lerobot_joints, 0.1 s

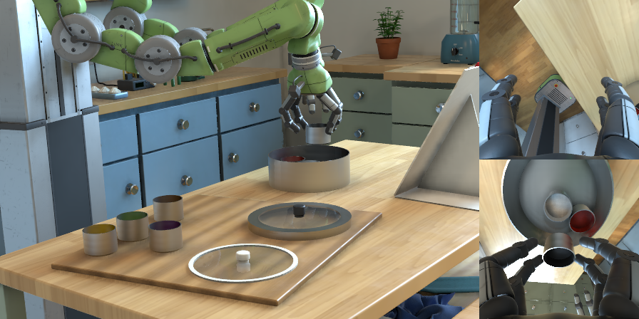R joints -28 23 37 49 149 127 -14, 549 121 116, -1 27 -96, -100 -2 0, 60, tips 18 -38 139, 18 38 139, -18 32 148, -18 -34 148. L joints 25 -24 82 57 116 153 -136, 432 361 127, -1 0 -100, 69 -73 0, 126, tips 18 74 147, 18 -74 147, -18 -74 147, -18 74 147. Torso joints 772. Base. Camera 1224 -1503 446, -46 86 -22, 89 46 -5
{"right_j1.pos": -28.1, "right_j2.pos": 23.4, "right_j3.pos": 36.8, "right_j4.pos": 49.3, "right_j5.pos": 149.1, "right_j6.pos": 127.3, "right_j7.pos": -14.2, "right_grip.pos": 48, "right_thumb_x.pos": 18.4, "right_thumb_y.pos": -38.4, "right_thumb_z.pos": 139.0, "right_index_x.pos": 18.4, "right_index_y.pos": 37.8, "right_index_z.pos": 138.6, "right_middle_x.pos": -18.4, "right_middle_y.pos": 32.5, "right_middle_z.pos": 147.8, "right_ring_x.pos": -18.4, "right_ring_y.pos": -33.8, "right_ring_z.pos": 147.9, "left_j1.pos": 24.8, "left_j2.pos": -24.1, "left_j3.pos": 81.9, "left_j4.pos": 56.7, "left_j5.pos": 115.6, "left_j6.pos": 152.8, "left_j7.pos": -135.6, "left_grip.pos": 100, "left_thumb_x.pos": 18.4, "left_thumb_y.pos": 74.0, "left_thumb_z.pos": 146.6, "left_index_x.pos": 18.4, "left_index_y.pos": -74.1, "left_index_z.pos": 146.5, "left_middle_x.pos": -18.4, "left_middle_y.pos": -74.1, "left_middle_z.pos": 146.5, "left_ring_x.pos": -18.4, "left_ring_y.pos": 74.1, "left_ring_z.pos": 146.5, "t1.pos": 772.3, "forward.pos": 0.0, "left.pos": 0.0, "turn_left.pos": 0.0}

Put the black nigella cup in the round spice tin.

{"right_j1.pos": -27.9, "right_j2.pos": 23.2, "right_j3.pos": 36.6, "right_j4.pos": 49.5, "right_j5.pos": 149.4, "right_j6.pos": 126.9, "right_j7.pos": -14.1, "right_grip.pos": 48, "right_thumb_x.pos": 18.4, "right_thumb_y.pos": -38.4, "right_thumb_z.pos": 139.0, "right_index_x.pos": 18.4, "right_index_y.pos": 38.1, "right_index_z.pos": 138.6, "right_middle_x.pos": -18.4, "right_middle_y.pos": 23.4, "right_middle_z.pos": 146.4, "right_ring_x.pos": -18.4, "right_ring_y.pos": -24.8, "right_ring_z.pos": 146.7, "left_j1.pos": 24.8, "left_j2.pos": -24.0, "left_j3.pos": 81.9, "left_j4.pos": 56.7, "left_j5.pos": 115.7, "left_j6.pos": 152.8, "left_j7.pos": -135.6, "left_grip.pos": 100, "left_thumb_x.pos": 18.4, "left_thumb_y.pos": 74.0, "left_thumb_z.pos": 146.6, "left_index_x.pos": 18.4, "left_index_y.pos": -74.1, "left_index_z.pos": 146.5, "left_middle_x.pos": -18.4, "left_middle_y.pos": -74.1, "left_middle_z.pos": 146.5, "left_ring_x.pos": -18.4, "left_ring_y.pos": 74.1, "left_ring_z.pos": 146.5, "t1.pos": 772.4, "forward.pos": 0.1, "left.pos": 0.1, "turn_left.pos": 0.0}
